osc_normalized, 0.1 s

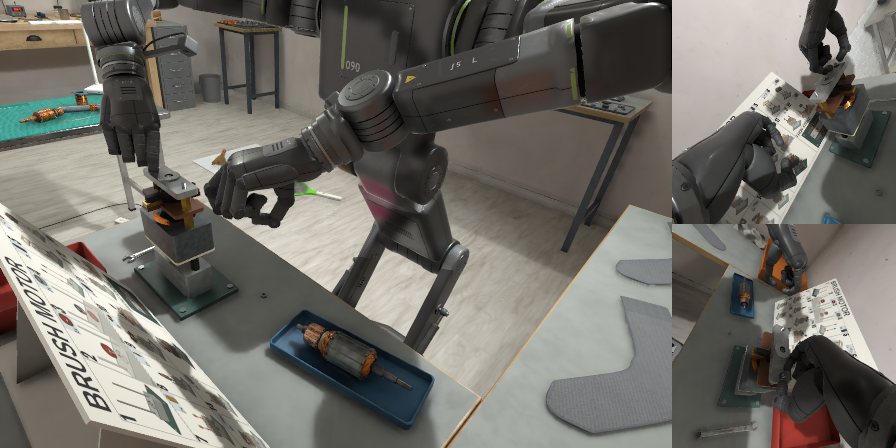R 449 -119 1022, 0 -1 -100, 36 93 0, 6, tips 17 31 106, 18 63 108, 6 43 73, -10 42 63, -22 40 58. L 438 101 1019, 25 -18 -95, -77 55 -31, 10, tips 17 -29 106, 18 -65 108, 6 -43 74, -10 -40 66, -21 -39 59. Base. Camera 694 490 1303, -64 -56 -52, -69 72 6

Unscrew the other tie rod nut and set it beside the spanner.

[-0.002, -0.002, -0.002, -0.014, 0.005, -0.189, 0.84, 0.000, 0.000, 0.000, 0.000, 0.000, 0.000, 0.000, 0.000, 0.000, 0.000, 0.000, 0.000, 0.000, 0.000, 0.000, 0.002, 0.002, -0.001, 0.000, 0.000, 0.000, 0.79, 0.000, 0.000, 0.000, 0.000, 0.000, 0.000, 0.000, 0.000, 0.000, 0.000, 0.000, 0.000, 0.000, 0.000, 0.000, 0.000, 0.000, 0.000]
